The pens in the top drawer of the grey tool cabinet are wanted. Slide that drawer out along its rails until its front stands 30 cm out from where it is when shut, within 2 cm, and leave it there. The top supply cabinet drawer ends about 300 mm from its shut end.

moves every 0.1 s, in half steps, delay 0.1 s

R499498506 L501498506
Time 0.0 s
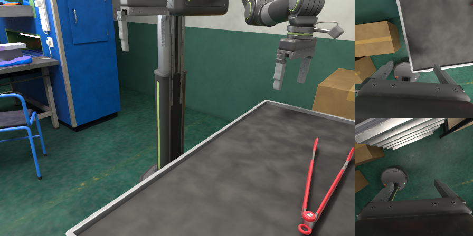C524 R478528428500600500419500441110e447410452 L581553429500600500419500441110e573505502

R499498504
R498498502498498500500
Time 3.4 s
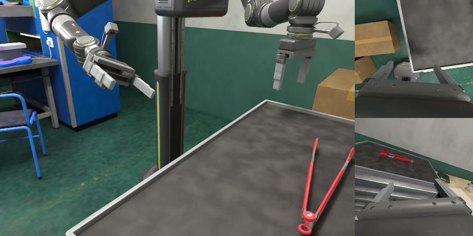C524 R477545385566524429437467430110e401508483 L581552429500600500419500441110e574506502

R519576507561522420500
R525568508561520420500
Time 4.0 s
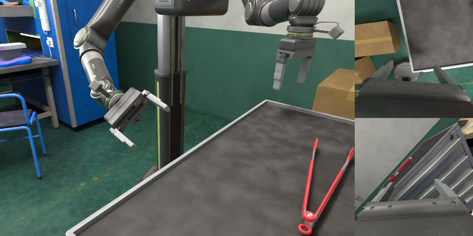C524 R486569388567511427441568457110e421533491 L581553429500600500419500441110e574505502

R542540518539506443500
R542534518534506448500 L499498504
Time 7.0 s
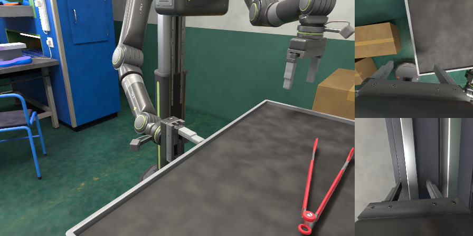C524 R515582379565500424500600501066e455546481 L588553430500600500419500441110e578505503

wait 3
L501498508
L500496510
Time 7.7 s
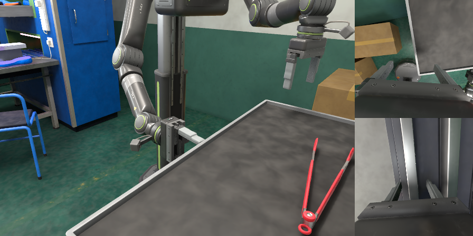C524 R515582379565500424500600501066e455546481 L588553431500600500419500441110e578506503

R499498504500500500460
R499498504500500500460
R502498502500500500460
R502496502
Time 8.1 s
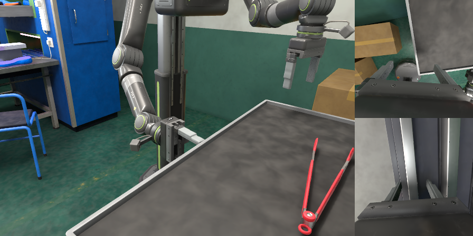C524 R515582379565501424500600501066e455546481 L588552431500600500419500441110e578506503

hold
R499498504500500502460
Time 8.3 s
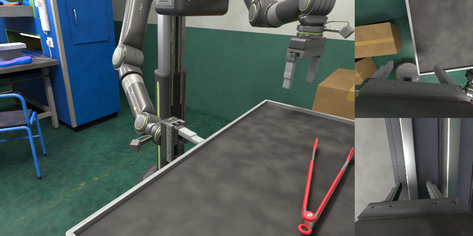C524 R515582379565500424500600501060e455546481 L588552431500600500419500441110e578506503

R499498504498500502460
R500496502498500500469
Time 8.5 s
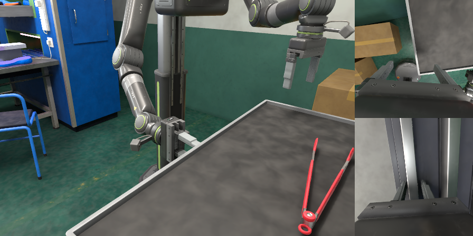C524 R515582379565501424500600501031e455546481 L588552431500600500419500441110e578506503

hold
hold
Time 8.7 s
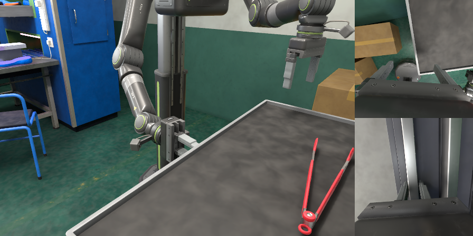C524 R515582379565500424500600500027e455546481 L588552431500600500419500441110e578506503

hold
hold
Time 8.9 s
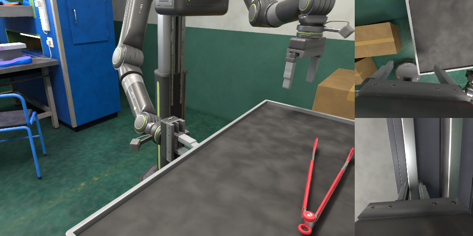C524 R515582379565500424500600500024e456546481 L588552431500600500419500441110e578506503

hold
R497502506
R490502511
R483502516
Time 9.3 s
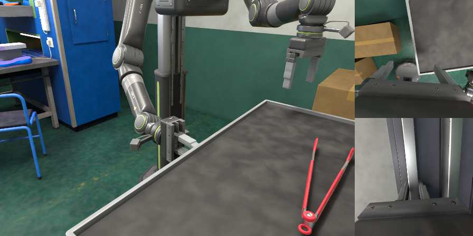C524 R515582379565500424500600500024e455546481 L588552431500600500419500441110e578506503

R479502521
R474502524 L499498506
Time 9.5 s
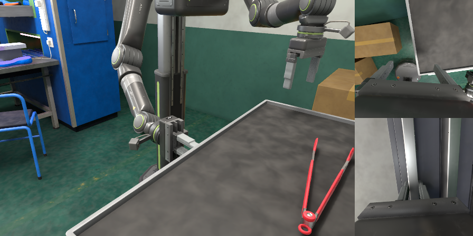C524 R514582380565500424500600500024e454546482 L588552430500600500419500441110e578506503

R470502528502500502500
R465500531504500503500
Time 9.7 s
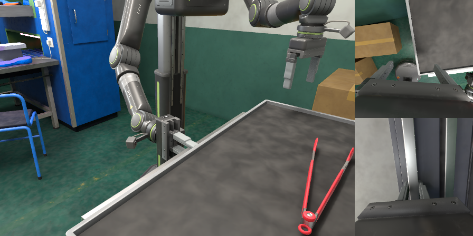C524 R511582383565500424500600500024e451546484 L588552431500600500419500441110e578506503

R458500536
R449500545
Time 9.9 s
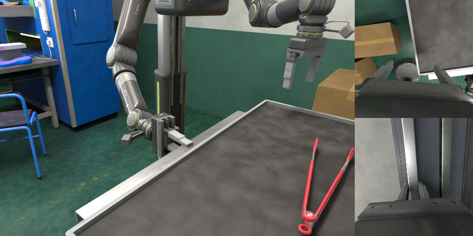C524 R507582386565500424500600500024e448546488 L588552431500600500419500441110e578506503

R440498552
R431498558502498502500
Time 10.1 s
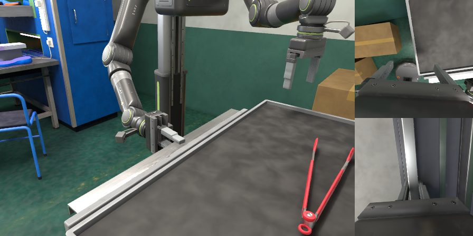C524 R502582390565500424500600500024e442546492 L588553430500600500419500441110e578506503

R424498563
R421496565
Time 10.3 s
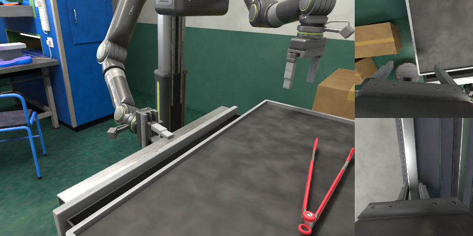C524 R494582396565500424500600500024e436544497 L588552431500600500419500441110e578506503

R421496565
R424496563
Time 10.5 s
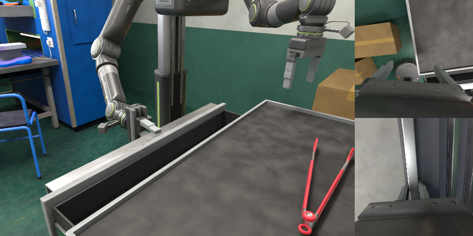C524 R486582403565500424500600500024e429542504 L588552431500600500419500441110e578506503

R424494563500500500500
R428494560
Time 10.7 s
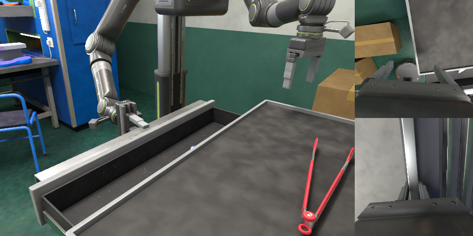C524 R477582410565500424500600500024e423538509 L588552431500600500419500441110e578506503

R433494555
R443494546
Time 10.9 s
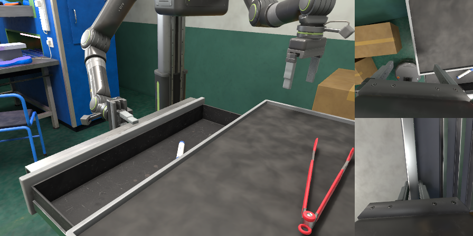C524 R471582416565500424500600500024e417535514 L588552431500600500419500441110e578506503

R454492538
R468492526
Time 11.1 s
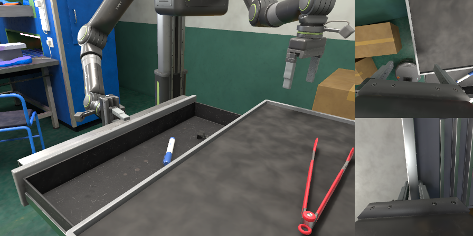C524 R462582423565500424500600500024e414532517 L588552431500600500419500441110e578506503

R481492517500500500500
R491492509
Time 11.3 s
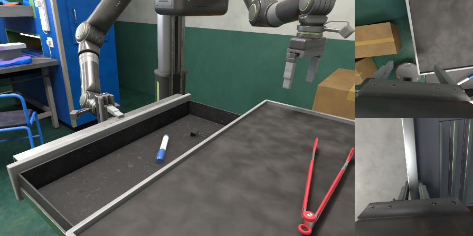C524 R458582426565500424500600500024e412530519 L588552431500600500419500441110e578506503

R498492502498502500500
hold
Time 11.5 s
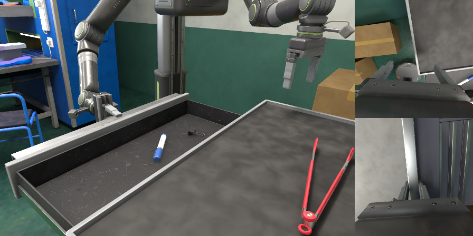C524 R457582427565500424500600500024e411529520 L588552431500600500419500441110e578506503

hold
R500498502500500500500
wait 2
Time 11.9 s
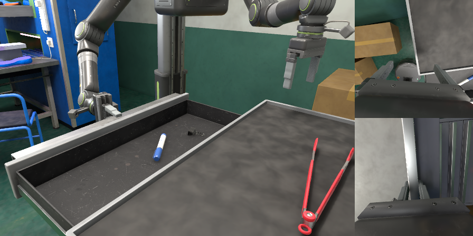C524 R456582427565500424500600500024e411529520 L588552431500600500419500441110e578506503

R502498502
hold
R500498502
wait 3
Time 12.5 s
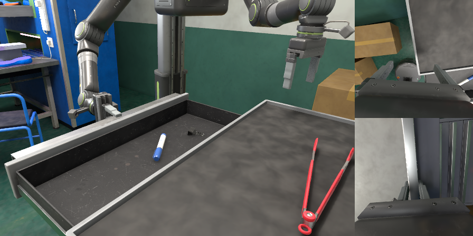C524 R456582427565500424500600500024e411529520 L588552431500600500419500441110e578506503

R500498502500500500540
R500498502500500500540
R500498502500500500540
R500498502500500500540
R500498502500500500540
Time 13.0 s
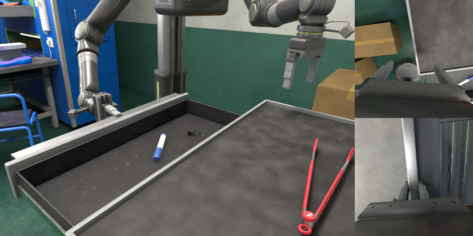C524 R456582427565500424500600500026e411529520 L588552431500600500419500441110e578506503

hold
hold
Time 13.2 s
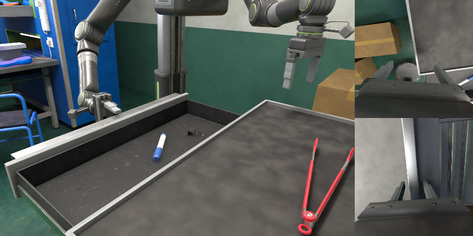C524 R456582427565500424500600500055e411529520 L588552431500600500419500441110e578506503

hold
R499496506
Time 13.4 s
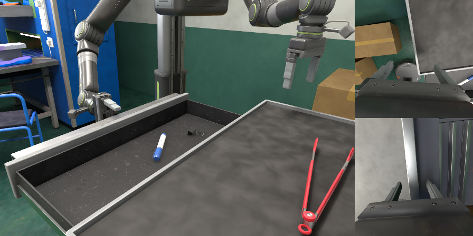C524 R456582427565500424500600500066e411529520 L588552431500600500419500441110e578506503

R490494511
R479494517
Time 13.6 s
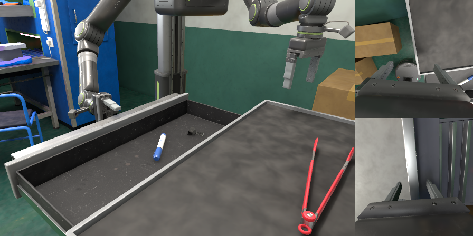C524 R456582427565500424500600500066e411529520 L588552431500600500419500441110e578506503

R465496531
R453498542
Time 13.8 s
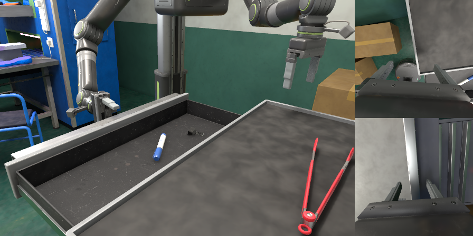C524 R455581428565500424500600500066e410528521 L588552431500600500419500441110e578506503

R449498545
R451498541
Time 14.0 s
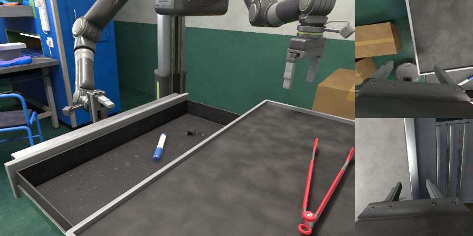C524 R449581433565500424500600500066e408526523 L588552431500600500419500441110e578506503

R463498533
R479498521
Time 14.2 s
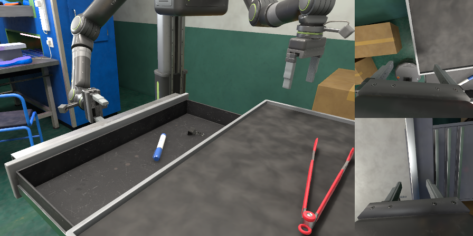C524 R443581438565500424500600500066e406524525 L588552431500600500419500441110e578506503

R490498511
hold
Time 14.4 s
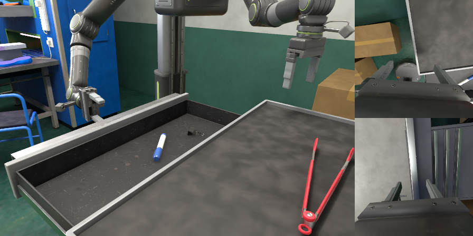C524 R441581440565500424500600500066e405523526 L588552431500600500419500441110e578506503

hold
hold
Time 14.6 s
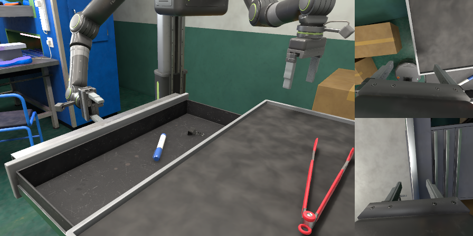C524 R440581440565500424500600500066e405522526 L588552431500600500419500441110e578506503

hold
hold
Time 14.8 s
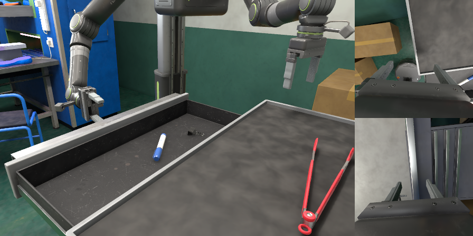C524 R440581440565500424500600500066e405522526 L588552431500600500419500441110e578506503

hold
hold
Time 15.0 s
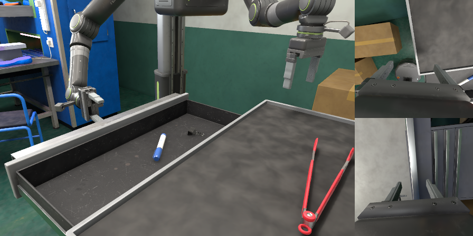C524 R440581440565500424500600500066e405522526 L588552431500600500419500441110e578506503

hold
hold
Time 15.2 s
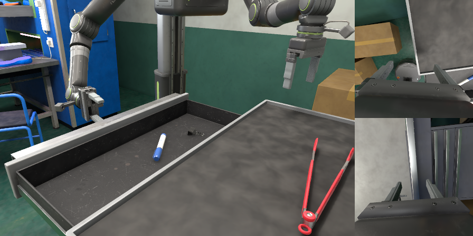C524 R440581440565500424500600500066e405522526 L588552431500600500419500441110e578506503

done
